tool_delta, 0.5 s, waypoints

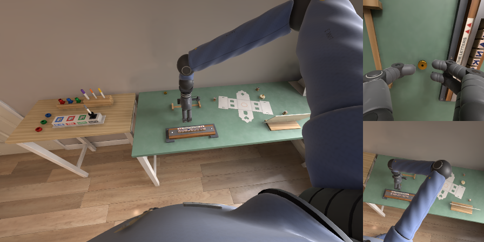R 25 670 570, 1 100 -2, 12 -2 -99, 33, tips 0 -29 159, 15 27 160, -15 27 160. Base. Camera 1502, 0 78 62, 100 0 0

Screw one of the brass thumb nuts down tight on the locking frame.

R500498501501500500495t500502500i500497500m500498500 B500500500
